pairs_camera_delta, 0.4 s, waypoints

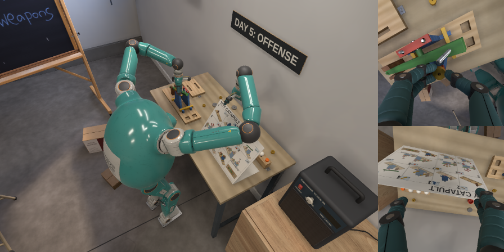R 259 -92 1235, 0 66 75, -64 -58 51, 126, tips 0 -75 146, 12 74 147, -12 74 147. L -68 -235 1581, 1 64 77, 0 77 -64, 14, tips 0 15 144, 12 -16 146, -12 -17 146. Base. Camera 1204, -1 -66 -75

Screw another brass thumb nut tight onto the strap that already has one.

R: position x=+0 y=+0 z=+0 index index_x=+0 index_y=+0 index_z=+0 middle middle_x=+0 middle_y=+0 middle_z=+0 | L: rotation rx=+0.1 ry=+3.4 rz=+3.9 grip=-14 thumb thumb_x=+0 thumb_y=-31 thumb_z=-19 index index_x=+0 index_y=+27 index_z=-13 middle middle_x=+0 middle_y=+27 middle_z=-13 | base forward=+0 left=+0 turn_left=+0.0
